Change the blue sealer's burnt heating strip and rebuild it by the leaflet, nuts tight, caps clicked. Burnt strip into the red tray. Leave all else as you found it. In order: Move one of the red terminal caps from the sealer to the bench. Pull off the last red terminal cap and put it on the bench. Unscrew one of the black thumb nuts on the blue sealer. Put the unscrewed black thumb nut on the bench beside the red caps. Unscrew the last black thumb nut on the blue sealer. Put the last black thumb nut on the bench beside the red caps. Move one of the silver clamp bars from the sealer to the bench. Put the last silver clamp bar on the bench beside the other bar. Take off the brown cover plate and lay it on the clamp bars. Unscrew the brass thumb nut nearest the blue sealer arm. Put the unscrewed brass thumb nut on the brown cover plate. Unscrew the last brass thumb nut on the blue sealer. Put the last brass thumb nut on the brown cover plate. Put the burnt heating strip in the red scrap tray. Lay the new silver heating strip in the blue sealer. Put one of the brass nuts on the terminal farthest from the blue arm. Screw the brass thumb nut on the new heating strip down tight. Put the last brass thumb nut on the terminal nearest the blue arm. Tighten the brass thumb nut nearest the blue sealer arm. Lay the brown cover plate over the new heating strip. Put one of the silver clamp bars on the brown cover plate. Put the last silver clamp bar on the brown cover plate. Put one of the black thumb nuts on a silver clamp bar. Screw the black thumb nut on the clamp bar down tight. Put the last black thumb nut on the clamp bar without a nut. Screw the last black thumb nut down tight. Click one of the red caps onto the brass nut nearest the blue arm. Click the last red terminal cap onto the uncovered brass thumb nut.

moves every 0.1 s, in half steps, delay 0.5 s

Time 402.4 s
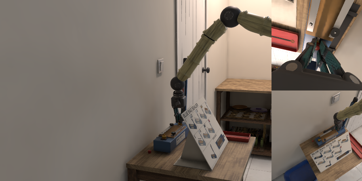C511 R563647747506599512410500543014e631496717

R500498500499500501519
R499496499
hold
hold
hold
hold
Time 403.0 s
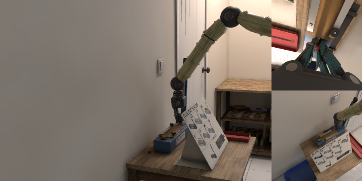C511 R563647747506599512410500543013e630496717

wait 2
R501484499
R500472494
R491472476500502500500
R479480457500504500500e491490476
R463486430500508500500e482496463
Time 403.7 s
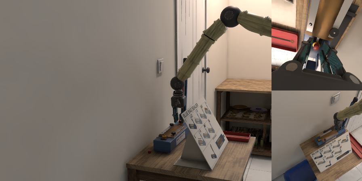C511 R562647747506599512410500543033e631496717

R451488411499510501503e474500448
R443486401496512502500
R443488396496516502500
R440492396495520503500
R439498397493522505500
